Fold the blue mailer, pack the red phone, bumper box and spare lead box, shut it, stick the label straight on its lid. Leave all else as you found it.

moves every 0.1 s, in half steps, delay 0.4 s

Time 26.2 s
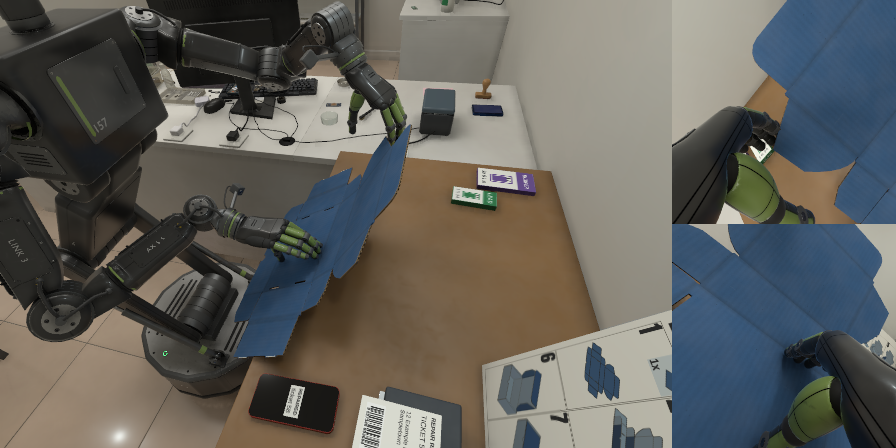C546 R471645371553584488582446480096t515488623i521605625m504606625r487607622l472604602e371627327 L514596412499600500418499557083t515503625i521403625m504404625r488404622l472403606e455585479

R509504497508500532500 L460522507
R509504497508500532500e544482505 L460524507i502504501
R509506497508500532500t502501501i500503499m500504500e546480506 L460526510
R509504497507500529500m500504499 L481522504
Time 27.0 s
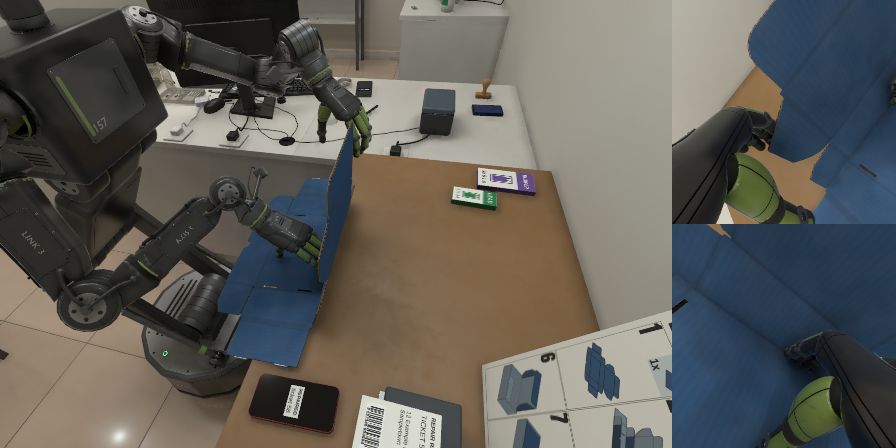C546 R474648370508600498597492477096t514488623i521604625m504604626r487607622l472604602e388622329 L497605416499600500418499557083t515503625i522405625m504404625r488404622l472403606e448594489

Rm500501500 L599536474
Ri500501500m500500499 L584536478i499499499
L545520489i499498500
Rm500499500 L513502499501500496500
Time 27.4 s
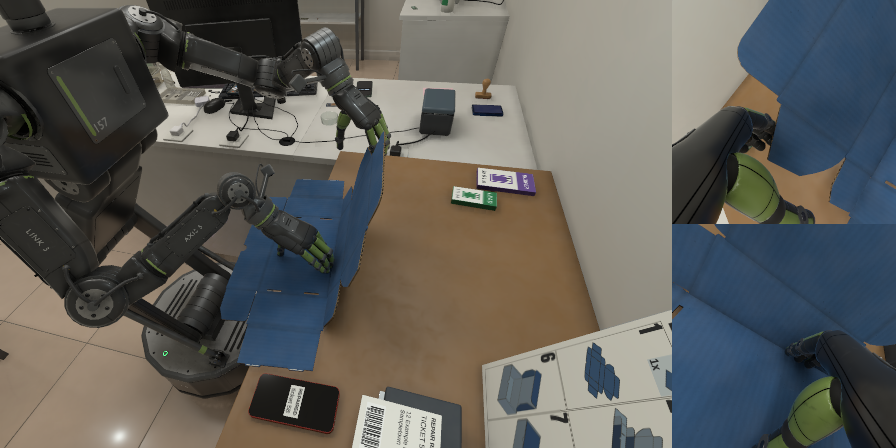C546 R474648370501600500597499477096t516488623i521606624m504608625r487607622l472604602e391621330 L508608414498600500418498558082t515503625i522406626m504404625r488404622l472403606e451592482

hold
Rt500501500m499498501
hold
Rm500497501 L498498499
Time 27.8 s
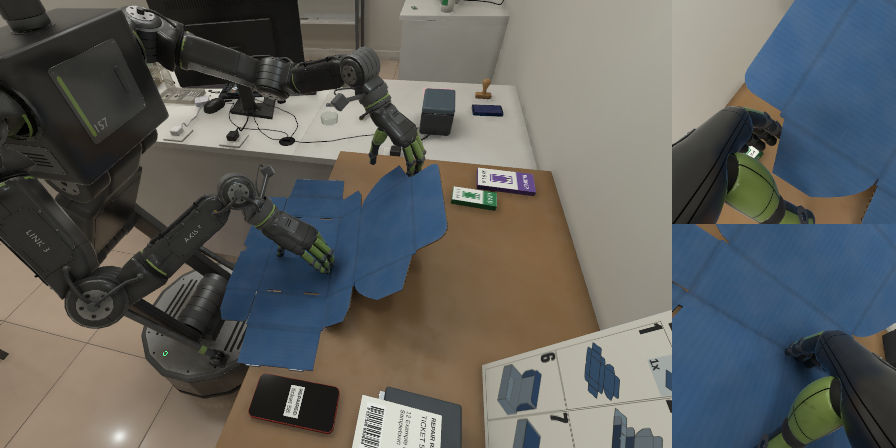C546 R474648370501600500597499477096t515487623i521606624m504608624r487607622l472604602e391621330 L528616408497600501419497558083t515503625i521405625m504404625r488404622l472403606e455588471

L498496499
Rm500496501 L498494499
hold
hold
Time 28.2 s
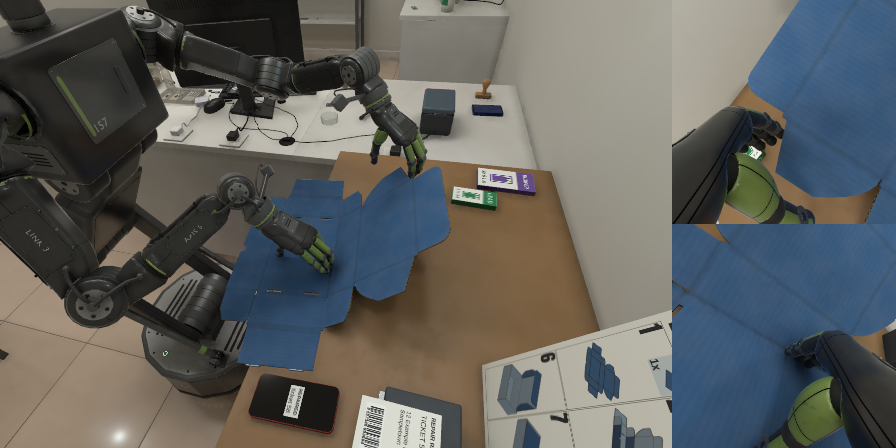C546 R474648370501600500597499477096t515488623i521606624m504609625r487607622l472604602e391621330 L528615409499600501419498558083t515503625i521404625m504404625r488404622l472403606e455588471

Rm500496501
hold
Rm500495501
hold
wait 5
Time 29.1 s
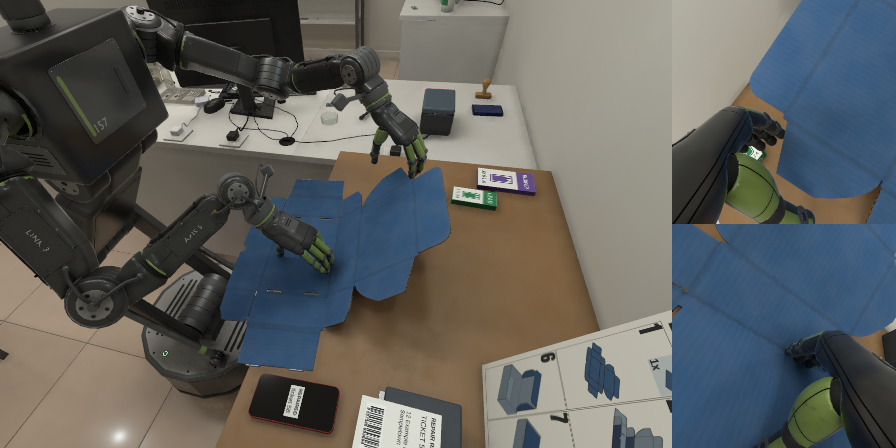C546 R474648370502600500597498477096t515488623i521606624m504606625r487607622l472604602e391621330 L528615409499600501418499558083t515503625i521404625m504404625r488404622l472403606e455588471

hold
Rm499496501 Li501500500
hold
hold
hold
Rm500497501 Li500501500
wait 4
Rm501497501
Rm501498501
hold
hold
Rm500498500
R499502502501500503500
hold
R497498498 Li499500501
R493480486502488501500
R491462466502474501500m500499500
R488466435502474501500m500501500 Li500501500
R482484411504482501500m500502500 Li501500499
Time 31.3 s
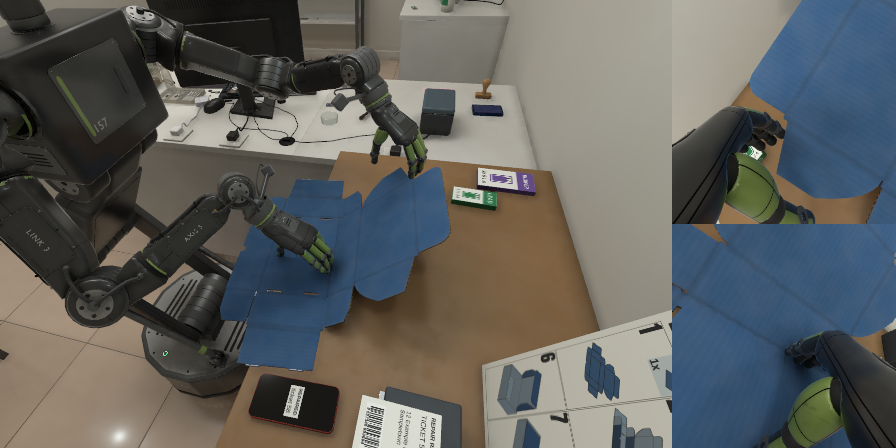C546 R474648370501600500597499477096t515488623i521606624m504605625r487607622l472604602e391621330 L528615409499600501418499558083t515503625i521404625m504404625r488404622l472403606e455588471

R480494399504486501500 Li501500499
R481498397504488501500
R481498397504488501500
R482498400504488501500
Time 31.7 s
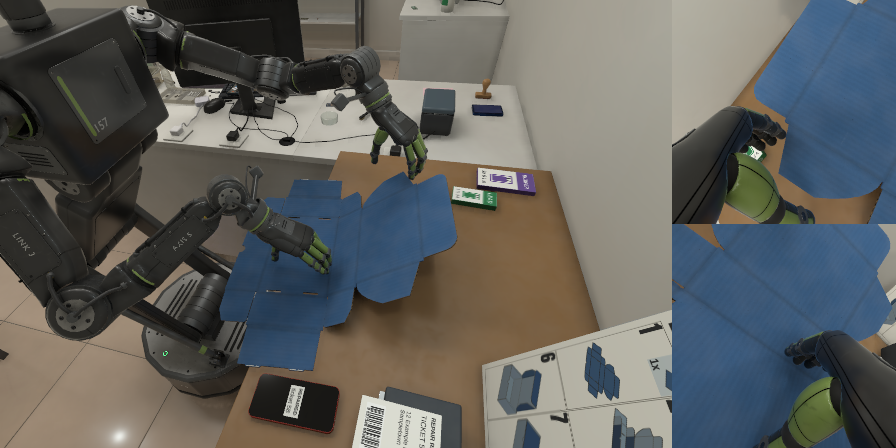C546 R473643362500600500600500490096t515488623i521606624m504605626r487607622l472604602e388617321 L528615409499600501419499558083t515503625i520404626m504404625r488404622l472403606e455588471

R482496400504488501500
R483498403504488501500
R487514432503492499500
R492532468501496498500
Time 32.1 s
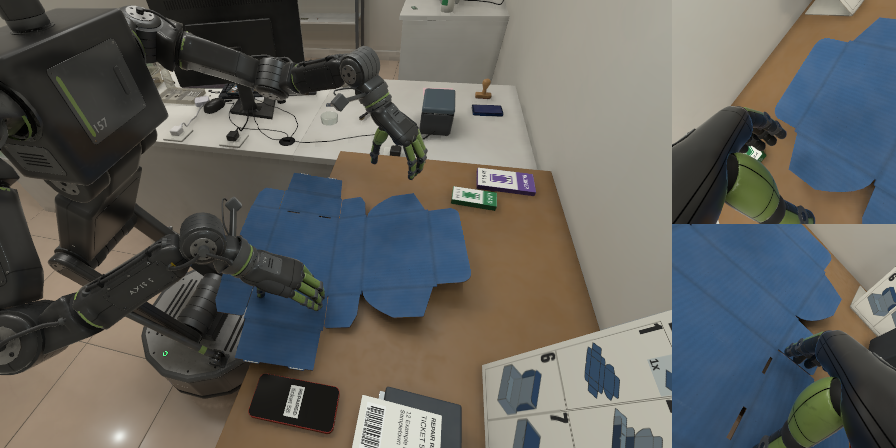C546 R469643340500600504600500501096t515488623i521606624m504606626r487607622l472604602e377610306 L528615408499600501419499558083t515503625i521404625m504404625r488404622l472403606e455588471

R496546492500498500500
R499548502 L495496504
R495540504m500501500 L470486509500492500500
L442476515500486500500
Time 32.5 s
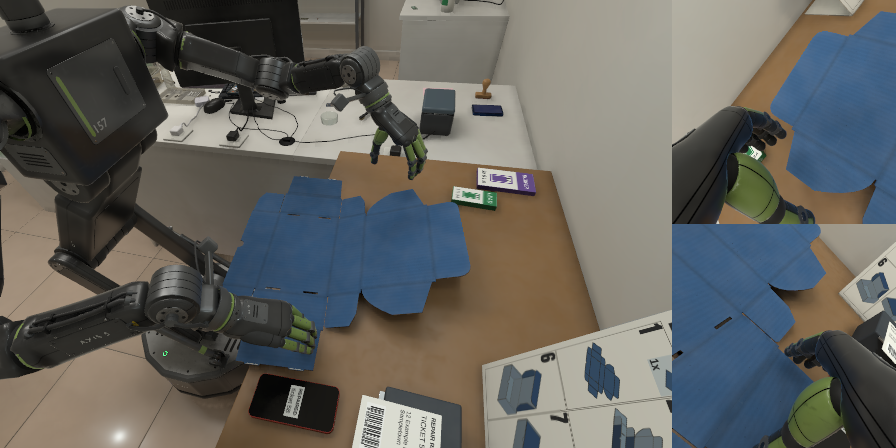C546 R466644320499600507600500509096t515488623i521606624m504606626r487607622l472604602e368603298 L528615408499600501419499558083t515503625i521404625m504404625r488404622l472403606e455588471

Rm499504501 L428468515500484500500
L424468514501486503500e490512541
Rm499505502 L421470511501492503500
L419472507
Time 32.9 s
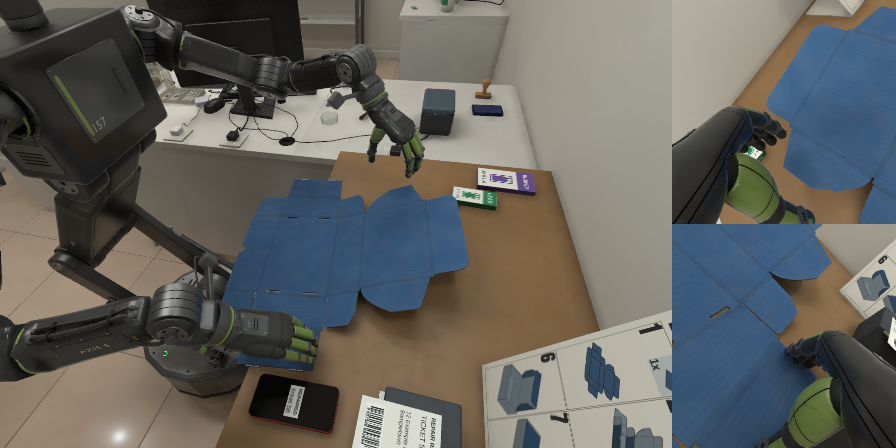C546 R466648319503600507599496510096t515487623i521606624m504604624r487607622l472604602e367605299 L525614409499600501417499556083t515503625i521404625m504404625r488404622l472403606e454589472

Rm500506502 L420480505
Rt501501500m500507501 L418488504t500501500i500499500m500499500r500499500l500499500
L421496503501504503500
Rt501502500m499508501 L428500503501508503500t500505500i500495500m500495500r500495500l500497499
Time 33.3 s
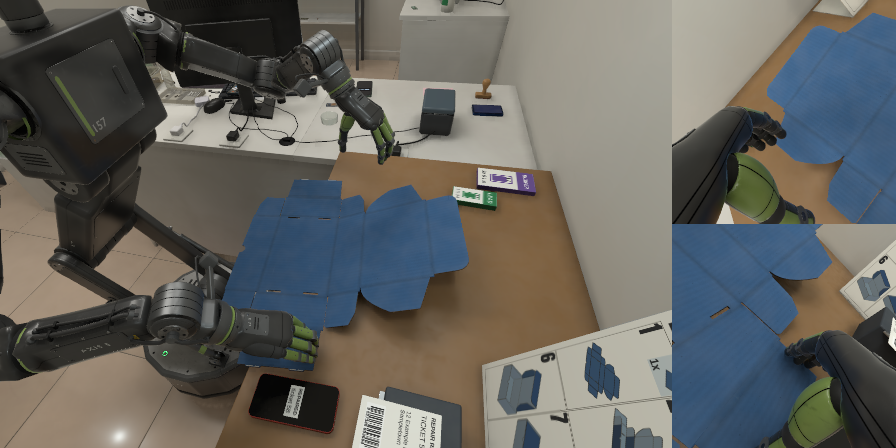C546 R467648319503600506599496510096t514487622i521606624m504604624r487607622l472604602e367605299 L508607412499600500412499548083t515503625i521404625m504404625r488404622l472403606e451593481

L442504505502520501500t500504500
Rt502503501m499508501 L455506504502532501500t500504499i500496500m500495499r500495500l500497498
Rt502504501m499508500 L458510501501536503500t500503499i500497500m500496500r500496500l500497498
L461514498501536503500t500504499i500496499m500495500r500495500l500496498
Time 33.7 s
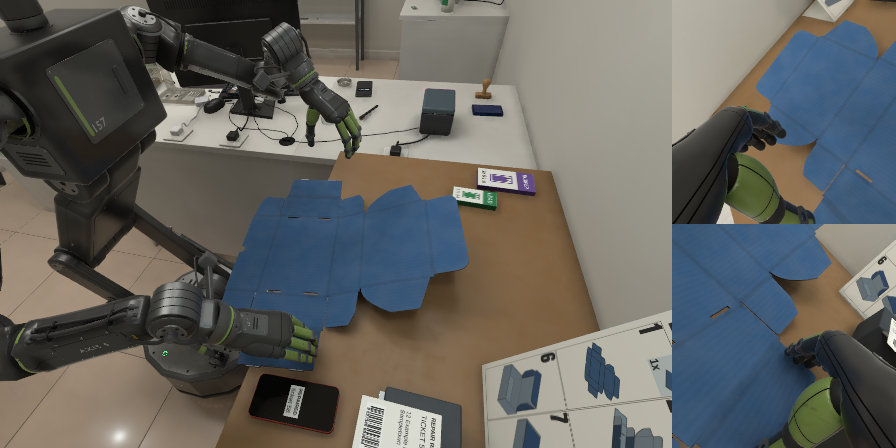C546 R466648319503600506599496509096t515488622i521606624m504604625r487607622l472604602e367605298 L490604414499600500413500549085t515503625i521404625m504404626r488403622l472402606e448596486

Rm499509500 L458522494501536503500
L456530490499536502500l500496498
L460546495499536502500t500501500l500498499
Rt503503501m499509499 L472562503502536501500
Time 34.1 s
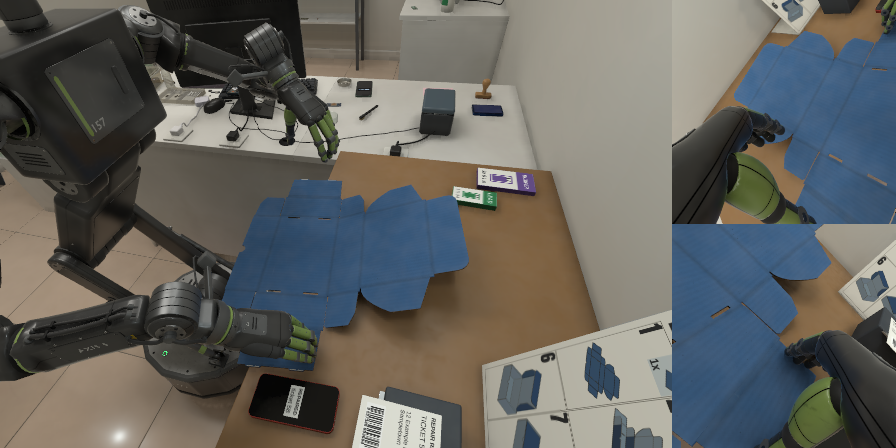C546 R466648319504600506599496510096t515488622i521606624m504605626r487607622l472604602e367605298 L478605415499600501424499565096t515509624i521397625m504397625r488397622l472401605e445598492

L494564506500532500500
L517556504499526502500
Rt503504501 L531550501499524502500
Rt503504501m499500500 L533544500500520500500
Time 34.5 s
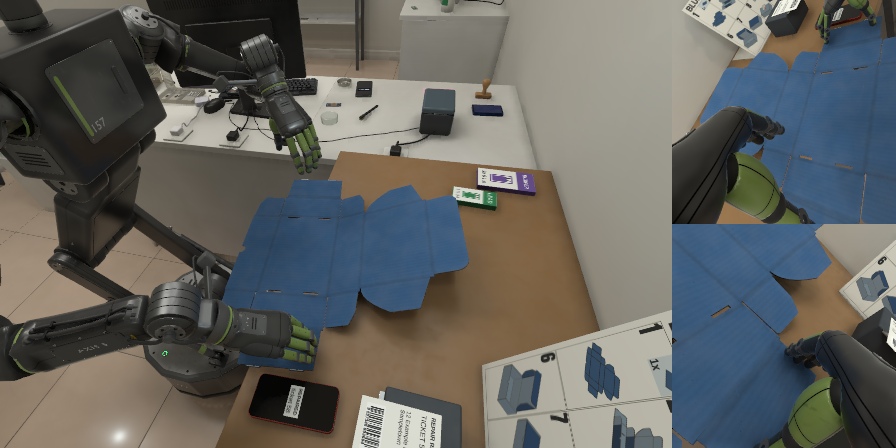C546 R466648319503600506599496510096t515489622i521606624m504606626r487607622l472604602e367605298 L468612414499600501445499583096t515512623i521398625m504394625r487393622l472396602e440602497

Rm500499500 L522526500500512500500
Rm500497501
Rm500496501 L504500498
Rm500495502
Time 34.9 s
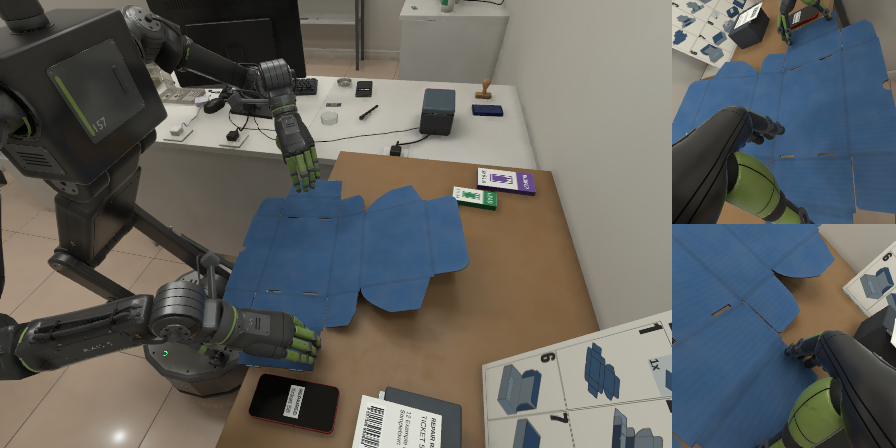C546 R466649319500600506600499510096t515488622i521606624m503613625r487607622l472604602e368605299 L469624415499600501464499593096t515512623i521398625m504394625r488393622l472396602e436604501

Rt503504501m500493502
Ri500499500m500492502
Rm500491502
Rm500490502
Rm500489503
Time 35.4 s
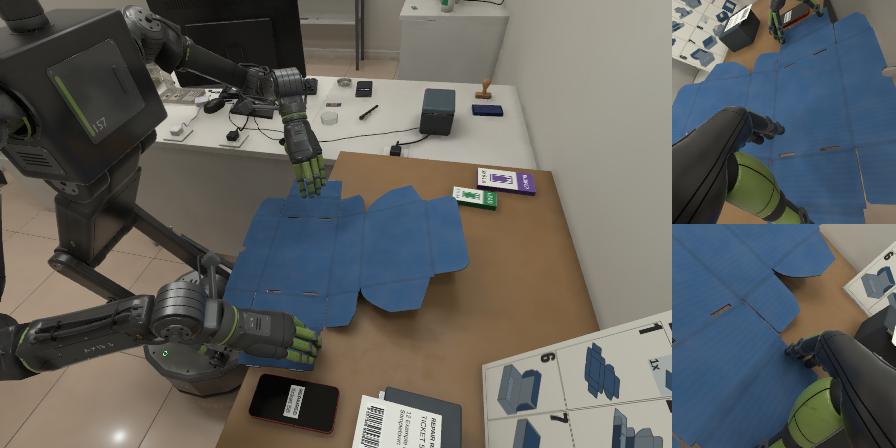C546 R466649319500600506600499510096t515488622i521606624m504613624r487607622l472604602e368605299 L472628416499600501470499595096t515512623i521398625m504394625r488393622l472396602e435605501

Rm500489503
Rm501488503
Rm501487503
Rm501486503
Rm500485503
Rm500484503
Ri500499500
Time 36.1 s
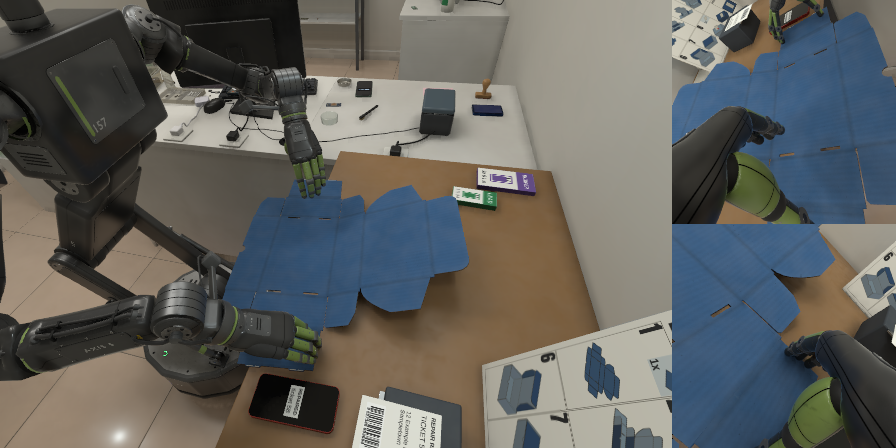C546 R467649319501600506600499510096t515486622i521606624m504611624r488607622l472604602e368605299 L472628416499600501469499595096t515512623i521398625m504394625r488393622l472396602e435605501

Ri500498500m500483503
Ri500497501m500482503
Ri500494502m500481503
Ri500492502
Rm501480503
Ri499493502
Rm501480503
Rt502507502i499493502m501479503
Rm501479502
Rt501507501m501479502
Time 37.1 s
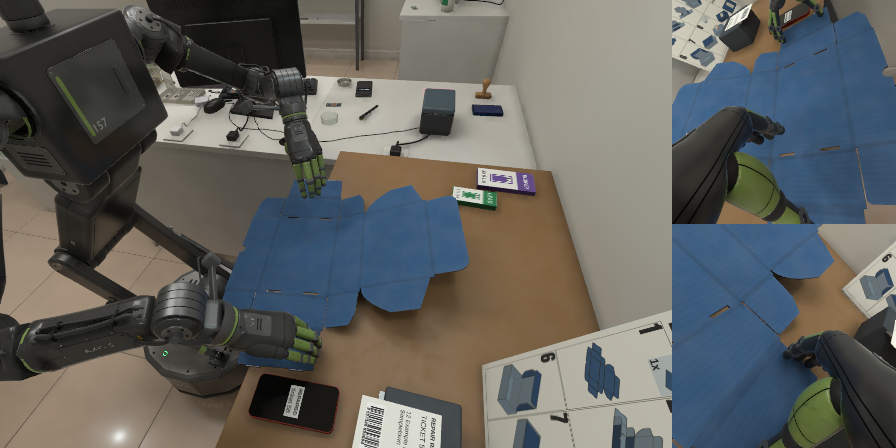C546 R467649319501600506599498510096t516485622i521601625m504609625r488607622l472604602e368605299 L472628416499600501469499595096t515512623i521398625m504394625r488393622l472396602e435605501

Rm501479502
Rm501478502
Rt501508502
R486538503m501478501
R486542503m501477501
R484544502 L508508496500502500500
L519520493
Ri499496501 L524524492500502500500
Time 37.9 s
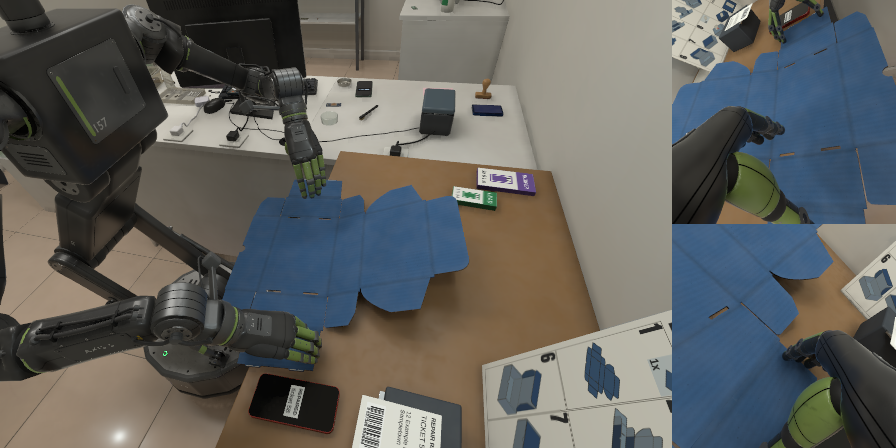C546 R467649319502600506599497510096t515484621i521599626m504608625r488607622l472604602e368605299 L472628416499600501469499595096t515512623i521398625m504394625r488393622l472396602e435605501

Rt500509502 L525524490
Rm501477501 L525524490498502499500
Ri499497500 L523524491
L513516494501502498500
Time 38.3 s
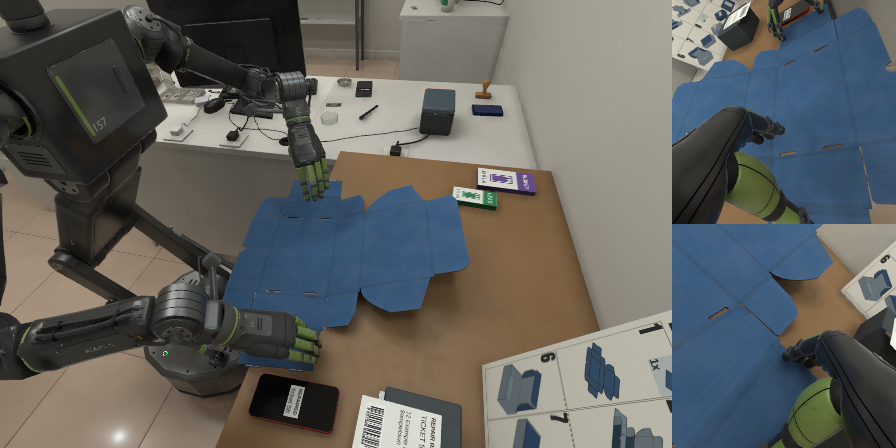C546 R468649319502600507599497510096t515484621i521598626m504607625r488607622l472604602e368605299 L475631415499600501470499596096t515512623i521398625m504394625r488393622l472396602e436605500

Ri499498500
Ri499497501
Rm501476501
Ri499496501
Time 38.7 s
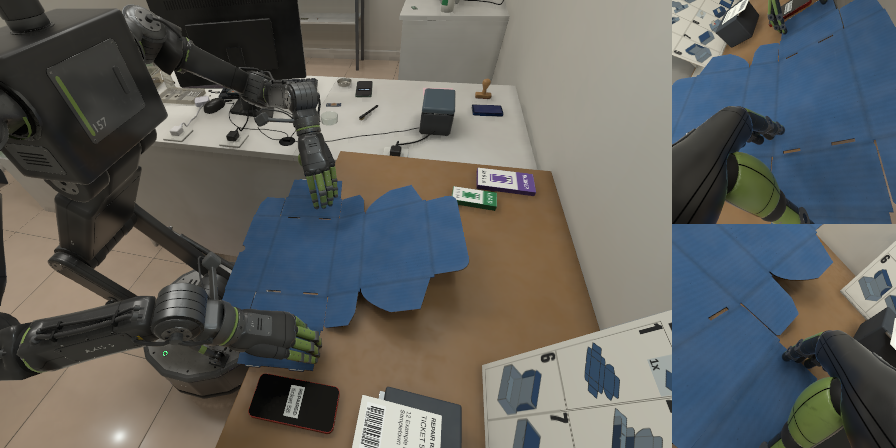C546 R468649319502600507599497510096t515484621i521599626m504607625r488607622l472604602e368605299 L480636414500600500472500596096t515512623i521398625m504394625r488393622l472396602e436606498

Rt499509502i499497500
L502500497
L503502495
Ri499495501m502475500
Ri499494502
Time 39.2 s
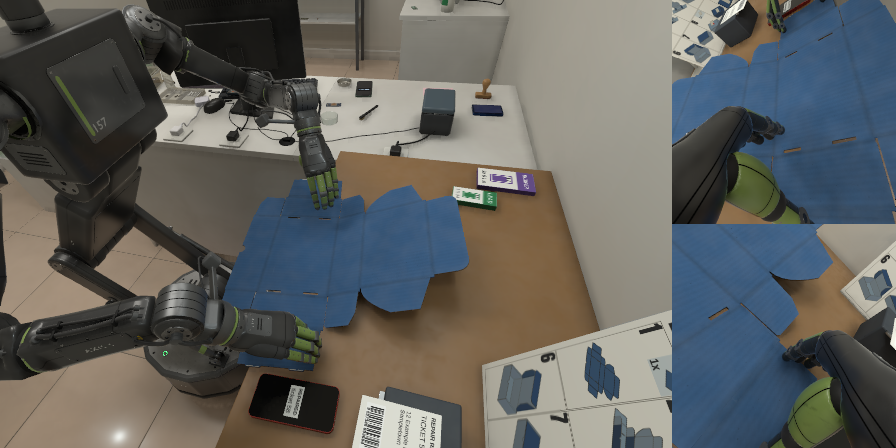C546 R468649319502600507599497510096t515484621i521599626m504607625r488607622l472604602e368605299 L480636414500600501472500596096t515512623i521398625m504394625r488393622l472396602e436606497

Ri499493502
Rt499509502i499495501
hold
Ri499496500
